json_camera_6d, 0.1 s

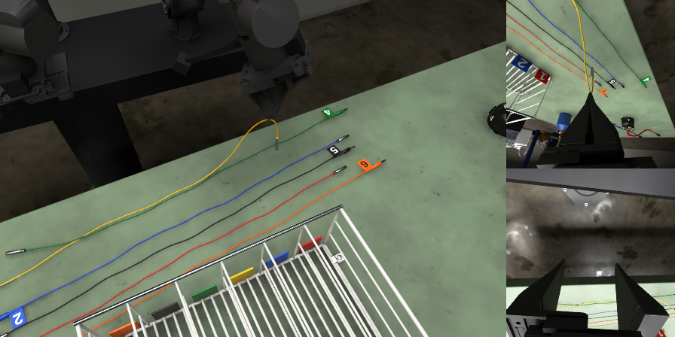R -358 -127 671, 5 56 83, 93 -32 16, 75. L 25 -88 620, 43 64 63, 12 -73 67, 0. Camera 607, 2 -55 -84
{"right": {"position": [-0.358, -0.127, 0.671], "rotation": [-0.357, -0.765, 0.536, 0.933, -0.324, 0.160], "gripper": 0.075}, "left": {"position": [0.025, -0.088, 0.620], "rotation": [-0.893, 0.213, 0.396, 0.121, -0.735, 0.668], "gripper": 0.000}}

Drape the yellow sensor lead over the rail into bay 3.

{"right": {"position": [-0.358, -0.127, 0.671], "rotation": [-0.357, -0.765, 0.536, 0.933, -0.323, 0.160], "gripper": 0.075}, "left": {"position": [0.009, -0.080, 0.590], "rotation": [-0.838, 0.107, 0.534, 0.327, -0.686, 0.650], "gripper": 0.000}}
